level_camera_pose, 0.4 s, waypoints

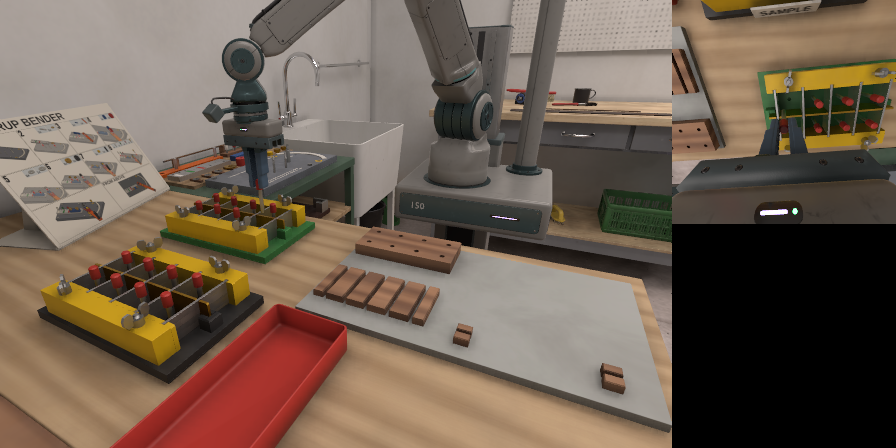R -162 225 740, 1 100 0, -88 1 47, 12. Base. Camera 371, -1 40 92, 100 3 0
R459556435501600500412501547012 B500500500

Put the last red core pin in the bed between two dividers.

R456569436500600500412500547000
